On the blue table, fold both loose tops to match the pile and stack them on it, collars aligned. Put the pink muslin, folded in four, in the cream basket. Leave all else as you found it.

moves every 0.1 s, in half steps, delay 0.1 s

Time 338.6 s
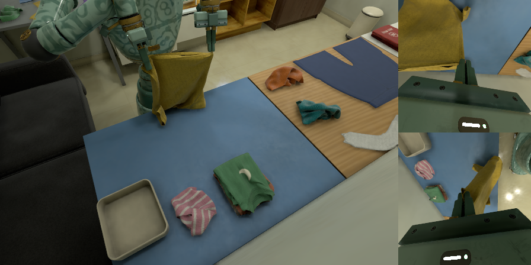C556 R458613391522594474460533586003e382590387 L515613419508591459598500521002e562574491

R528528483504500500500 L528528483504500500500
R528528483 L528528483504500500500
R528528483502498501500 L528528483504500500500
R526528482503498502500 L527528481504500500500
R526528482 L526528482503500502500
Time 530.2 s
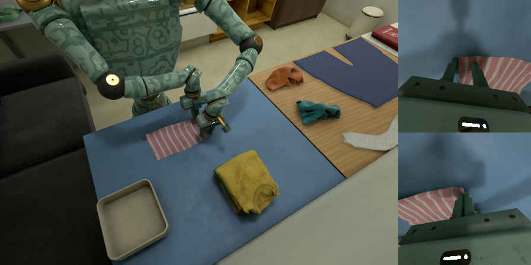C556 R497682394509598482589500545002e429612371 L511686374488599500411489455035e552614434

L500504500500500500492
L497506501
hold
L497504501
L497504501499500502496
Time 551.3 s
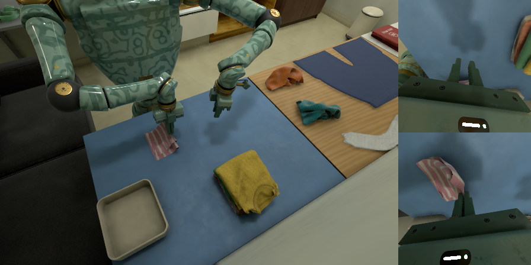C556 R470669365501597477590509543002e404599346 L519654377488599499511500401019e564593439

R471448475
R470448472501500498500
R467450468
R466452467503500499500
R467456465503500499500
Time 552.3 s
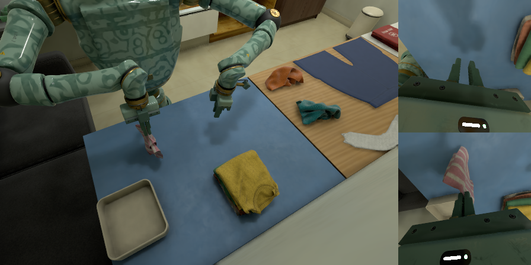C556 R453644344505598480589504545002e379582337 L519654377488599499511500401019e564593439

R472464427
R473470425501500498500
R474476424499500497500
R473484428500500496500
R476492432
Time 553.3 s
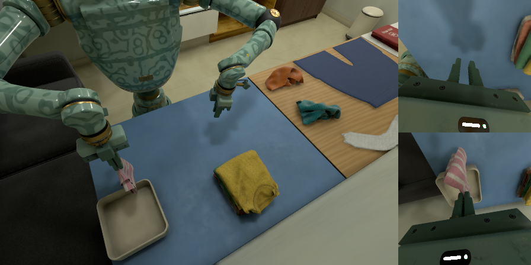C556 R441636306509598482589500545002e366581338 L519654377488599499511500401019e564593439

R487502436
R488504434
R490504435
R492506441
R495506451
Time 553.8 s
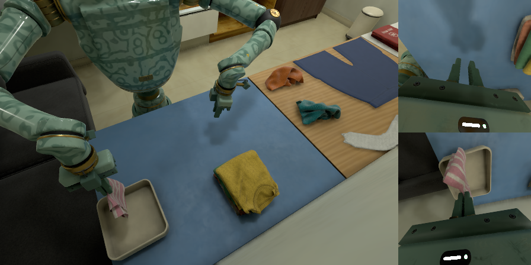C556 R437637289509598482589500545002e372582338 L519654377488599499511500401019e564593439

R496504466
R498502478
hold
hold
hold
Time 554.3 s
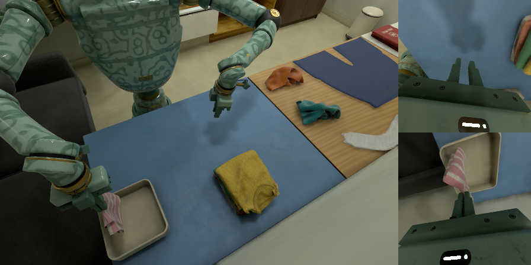C556 R437639282509598482589500545002e375583338 L519654377488599499511500401019e564593439

hold
hold
hold
hold
hold
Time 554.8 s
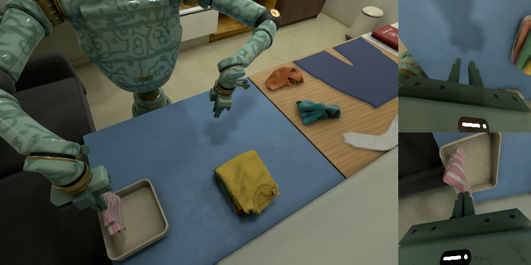C556 R437639282509598481589500545002e375583338 L519654377488599499511500401019e564593439

hold
hold
hold
hold
hold
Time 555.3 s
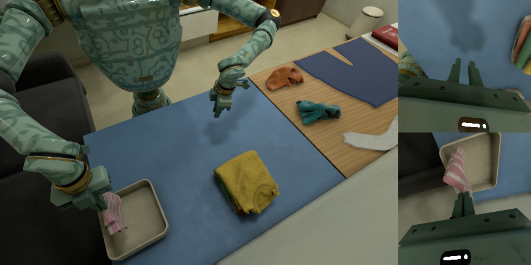C556 R437639282509598481589500545002e375583338 L519654377488599499511500401019e564593439

hold
hold
hold
hold
hold
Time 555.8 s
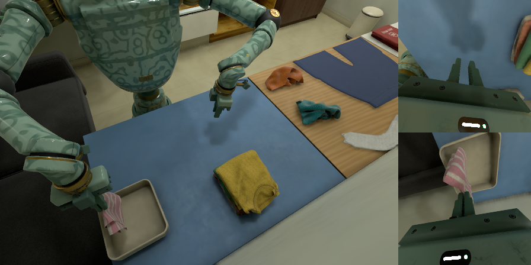C556 R437639282509598481589500545002e375583338 L519654377488599499511500401019e564593439

hold
hold
hold
R496504495
R491510491
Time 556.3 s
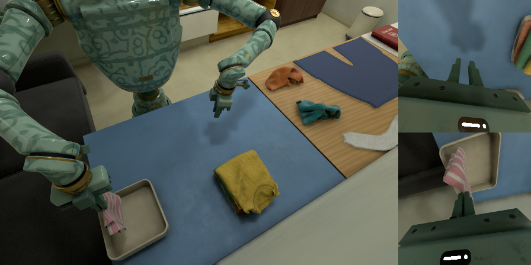C556 R436639282509598481589500545002e375583338 L519654377488599499511500401019e564593439

R485520485
R478528481
R478534478
R483536481
R489536487
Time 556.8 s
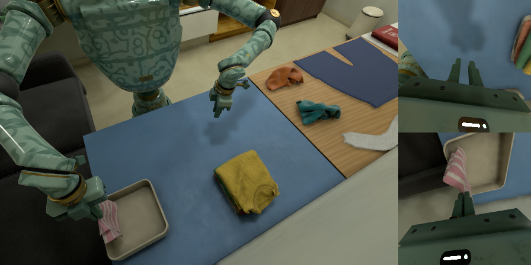C556 R432647277509598482589500545002e376587338 L519654377488599499511500401019e564593439

R497536494
R504534500497500501500
R512530507496500503500
R517528511497502505500
R521528512497502505500
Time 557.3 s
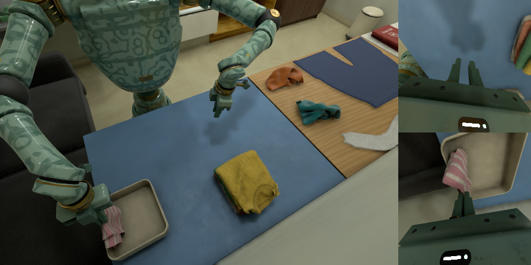C556 R434656277507598480589503545002e379591339 L519654377488599499511500401019e564593439

R523528513498502503500
R524526514498500503500
R526524515497500505500
R528524516497502505500
R530524516
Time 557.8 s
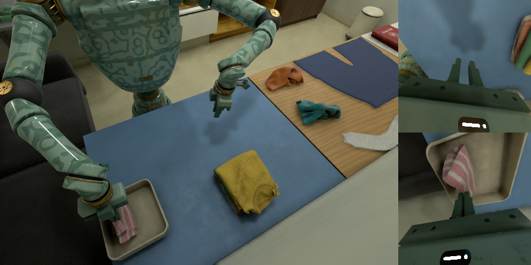C556 R440663281503597478590507544002e386594340 L519654377488599499511500401019e564593439

R526524515498500503500
R525526516498500503500
R525528516498500503500
R524528514498502503500
R524528514
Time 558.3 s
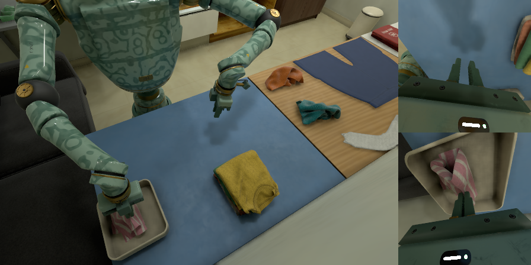C556 R447670284500597477590511543002e394598343 L519654377488599499511500401019e564593439

R524528514499500502500
R523526513499500502500
R521524512499500502500
R517524511499500502500
R513520510
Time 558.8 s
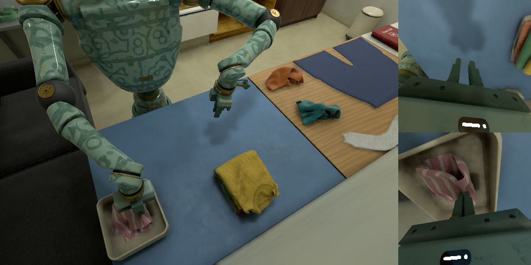C556 R453677288498597476590513543002e403601347 L519654377488599499511500401019e564593439

R511518509499500502500
R509512505
R507506504
hold
hold
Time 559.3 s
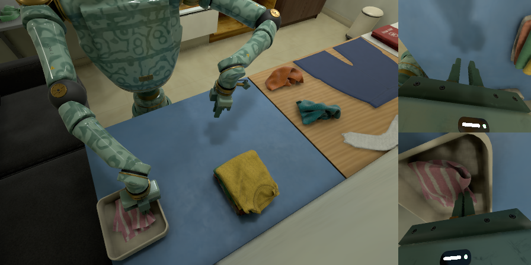C556 R455680289497597476590513543002e407602349 L519654377488599499511500401019e564593439

hold
R498494499
R498490499498500499500
R497480498
R494472499499500497500
R492464498500500496500
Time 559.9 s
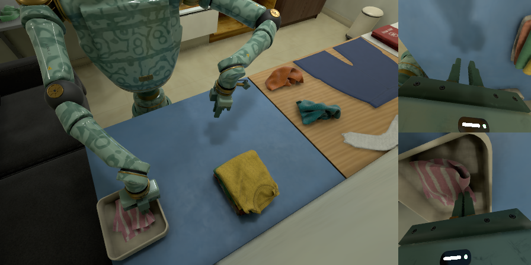C556 R455678288498597475590513542002e403601347 L519654377488599499511500401019e564593439

R489462496500500496500
R488460493500500496500
R488458493500500496500
R483454493500500496500e466476483
R480454491500500496500e461474483
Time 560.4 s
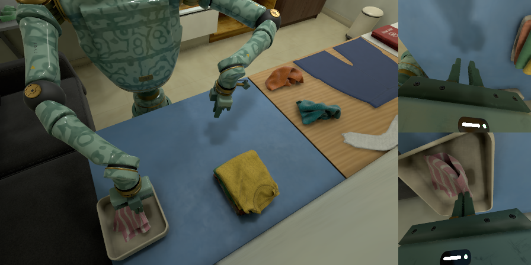C556 R452667287502597475590510543002e393596342 L519654377488599499511500401019e564593439

R476452486500498496500
R473454487501498494500
R472454484501498494500
R469462485500498496500
R470468484500500496500
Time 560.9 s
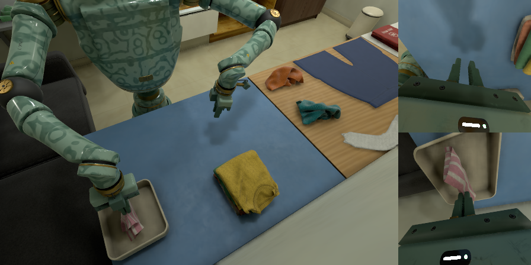C556 R445655283507597475590505544002e383591339 L519654377488599499511500401019e564594439

R469474483500500496500
R467478482500498496500
R466480483500498496500
R466484483500500496500
R470492484500500496500
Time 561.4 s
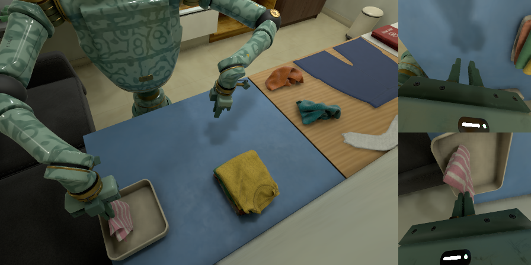C556 R437649278511596475589501545002e375589339 L519654377488599499511500401019e564594439

R474500485
R475506488
R478510490
R484510491
R490508494
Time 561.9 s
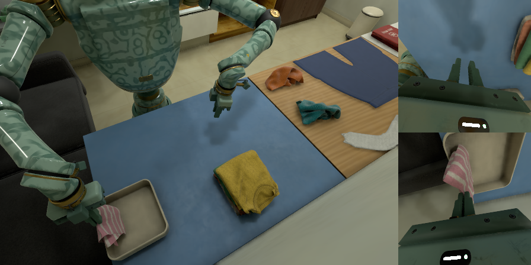C556 R430650275512596475590500545002e372590339 L519654377488599499511500401019e564594439

R495506497
hold
hold
hold
hold
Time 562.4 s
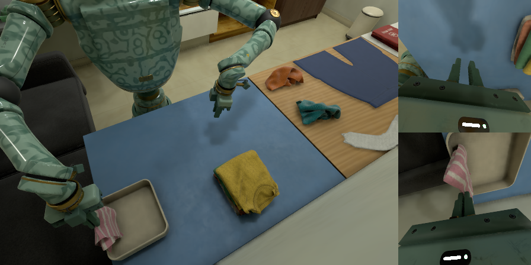C556 R429651274512596475590500545002e372591339 L519654377488599499511500401019e564594439

hold
R499502502
R501504503
R503508502
R507512504
R510514506499498502500
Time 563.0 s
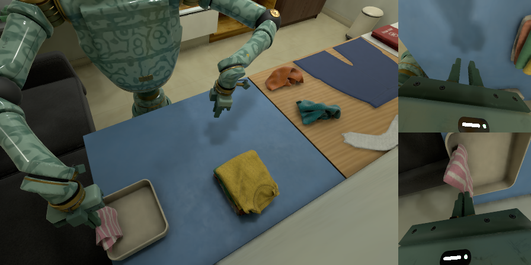C556 R430653274512596475590500545002e373592339 L519654377488599499511500401019e564594439

R517512507
R520510509501500503500
R523508513500502504500
R528506516499502506500
R530506516499502506500
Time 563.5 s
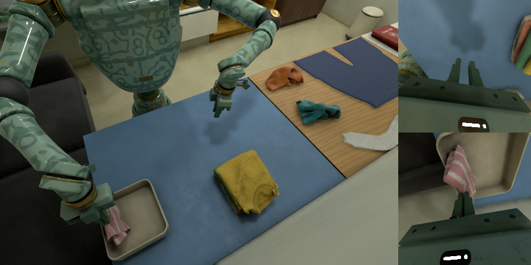C556 R435656277509596475589503545002e378593339 L519654377488599499511500401019e564594439

R530508516
R528510516498502503500
R528512516499502506500
R528512516
R526514515500500504500
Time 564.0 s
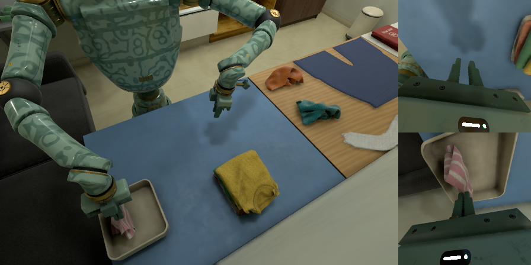C556 R443659281504597474590507543002e385594340 L519654377488599499511500401019e564594439

R526518515500500504500
R526518515500500504500
R524518515
R524522515
R522524514e529504505
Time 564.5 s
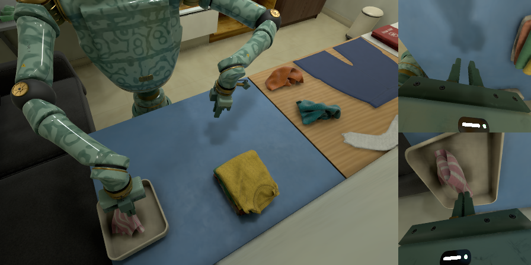C556 R450665285502597474590510543002e393596342 L519654377488599499511500401019e564594439

R523524513502500501500e532502509
R521524512
R518526512
R516524509503500499500
R516526509504500497500
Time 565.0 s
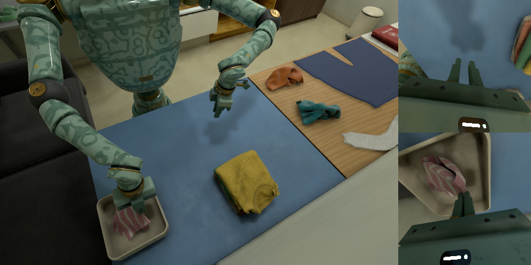C556 R455672288501597476590510543002e400598345 L519654377488599499511500401019e564593439

R515528510504500497500
R513526510
R510522506502500497500
R507520504502498497500
R504516505502498497500
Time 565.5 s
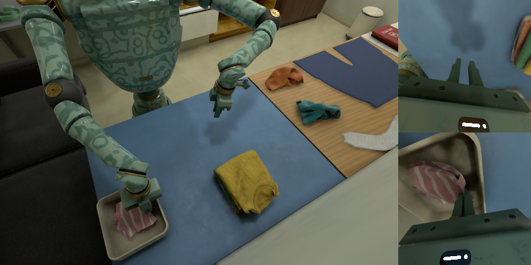C556 R459678290504598479590506544002e406601348 L519654377488599499511500401019e564593439

R503510504
R502506501
hold
hold
hold
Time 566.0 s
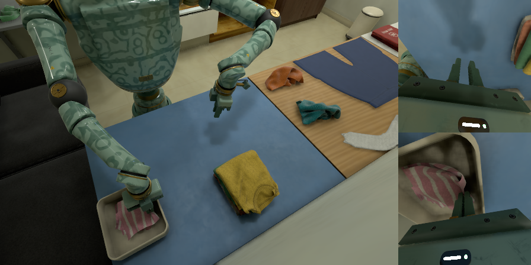C556 R459680290504598479589506544002e407602349 L519654377488599499511500401019e564593439

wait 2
R500500500
R500502500
R500506500
R498508499501502498505
hold
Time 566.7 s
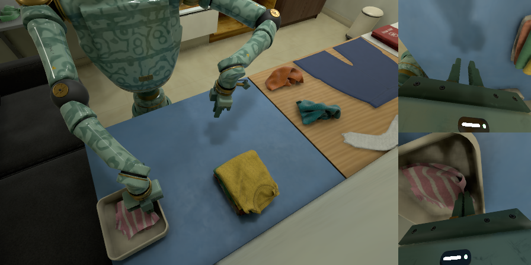C556 R459681290505598479590505544002e409602350 L519654377488599499511500401019e564593439

R497500501500500500510
hold
R497496501500500500503
R498492499
R498488499
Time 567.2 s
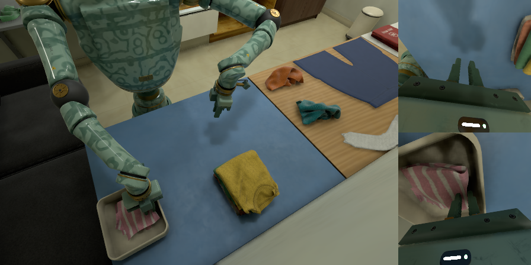C556 R459681289505598479590505544015e408602349 L519654377488599499511500401019e564593439

R499480502501500498500
R499470502
R497462501501500498500
R496460500502498497504
R490458494504498497500
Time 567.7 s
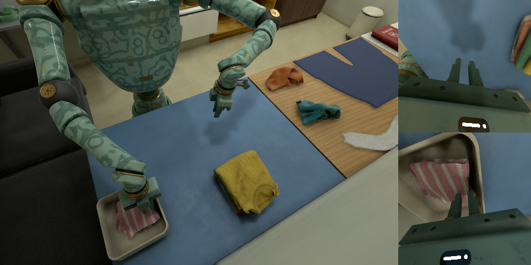C556 R458673289507598480590503544019e401600346 L519654377488599499511500401019e564593439

R483452489505500498500
R481450485505500498500
R478452481505500498511
R478454478506500501500
R477456476508500502507
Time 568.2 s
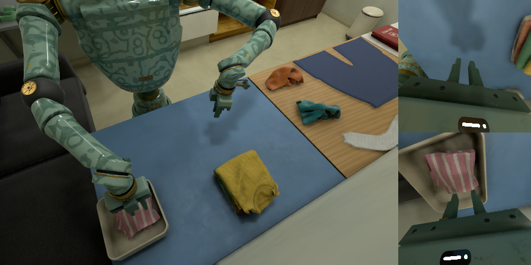C556 R453661285508599485590500544030e397594342 L519654377488599499511500401019e564593439

R481464476509498505500
R485472478507500504503
R491480483505500503500
R494488490
R497492496
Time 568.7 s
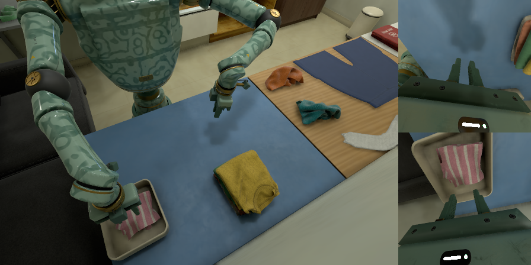C556 R450654279505599491589500545040e406588343 L519654377488599499511500401019e564593439

hold
hold
R500500500
hold
hold
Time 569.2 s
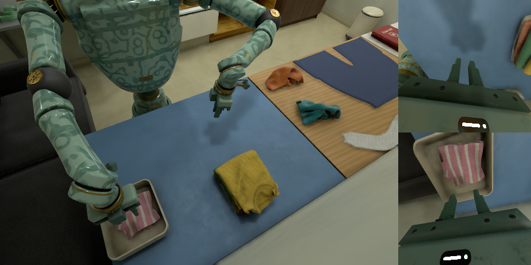C556 R450654279505599490589500545040e406588343 L519654377488599499511500401019e564593439

R497500501500496500500
R496500500499492502497
R492502498498484503500
R489504499496478503500
R488508498496472503500
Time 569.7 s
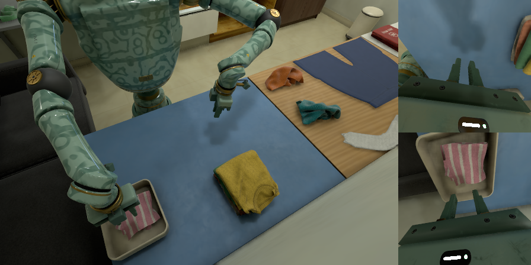C556 R449654279504599490584502554037e404589343 L519654377488599499511500401019e564593439

R484508496495468504500
R486506497495466504500
R486508497495464504496
R486510497495464504500
R486510497495466504500e477500496
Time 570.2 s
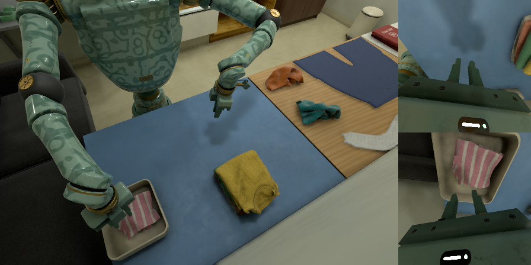C556 R445657278504599487562507578033e399591342 L519654377488599499511500401019e564593439

R488508498494466503500e474502493
R488508498495466504497
R487510499495466504500
R488510498495466504500
R488510498494466503500
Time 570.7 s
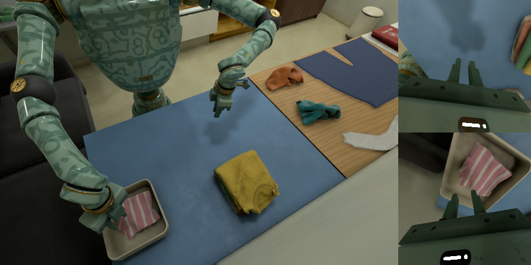C556 R441660277505599484535513593030e393593341 L519654377488599499511500401019e564593439

R489512499495466502500
R489512499495466502500
R489512499495466502497
R489512499495466502500
R491512500496466500500
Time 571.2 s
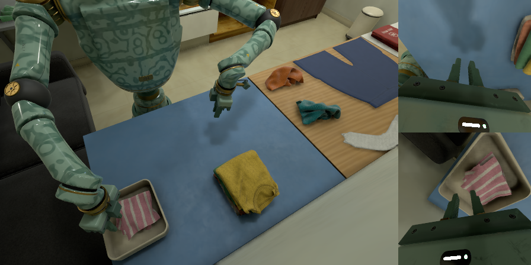C556 R439663277509598482503518598027e388595341 L519654377488599499511500401019e564593439

R491512500496466500500
R491514500495464502500
R491516500495464502500
R491514500495466502497
R491512500495470502500
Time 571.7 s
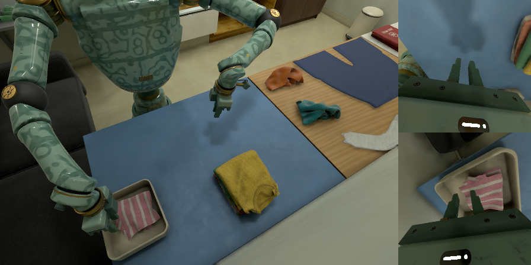C556 R436667276514597481472522593026e384598342 L519654377488599499511500401019e564593439

R493512501497474501500
R496508503497482501500
R499504502497488501500
hold
hold
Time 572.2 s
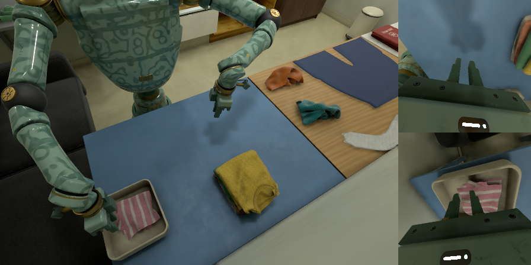C556 R435669276517597481458524587024e382600342 L519654377488599499511500401019e564593439

hold
R498498503 B501500500
R498498508 B503500500
R495500513 B506499500
R494500519 B510499500
R492500523 B512499500
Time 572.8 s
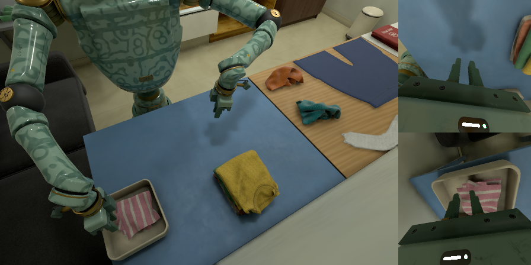C556 R435669277517597481458524587024e379600340 L520654376488599499511500401019e565593436

R491502525e466496499 B513499500
R492500527 B514499500
R493498526 B513499500
R495500522 B511499500
R493500517 B509499500
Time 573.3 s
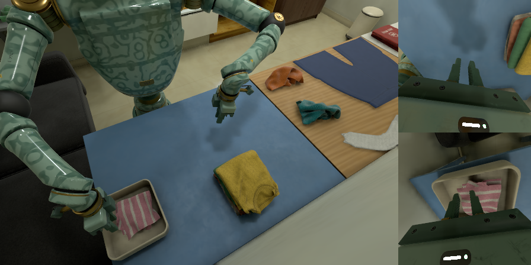C556 R435670277517597481458524587024e373600334 L522654369488599499511500401019e567593430

R495498513 B506500500
hold
hold
hold
hold
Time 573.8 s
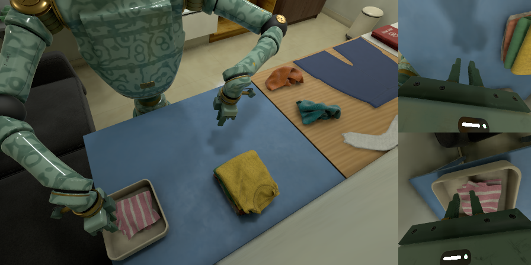C556 R435669277517597481458524587024e372600333 L523654367488599499511500401019e567593429

hold
hold
hold
R499502502502500501500
R497506501503500502500
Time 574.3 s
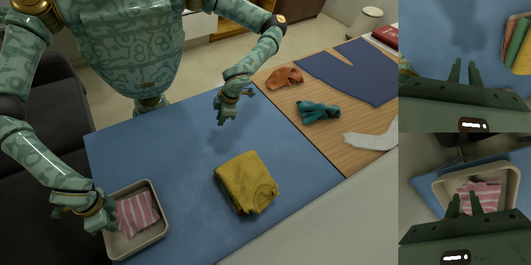C556 R435670277516597482458524588024e372600333 L522654367488599499511500401019e567593429

R498512499506500506500
R497518498510500508500
R496522500513498510500
R496524500515498510500
R496524500513500510500
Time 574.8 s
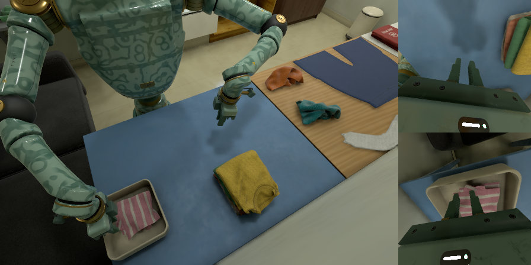C556 R434675276510599492456512589024e381601332 L522654367488599499511500401019e567593429

R496520500511500509500
R497514501509500505500
R499506502505500503500
R499502502
hold
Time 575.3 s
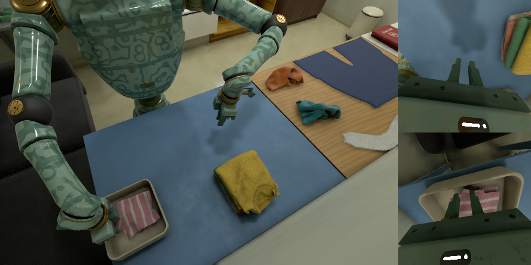C556 R434678276505600499455504589024e390601333 L522654367488599499511500401019e567593429

hold
R499502502
R499506502499500502504
R499510502
R498514503500498500504
R498516503
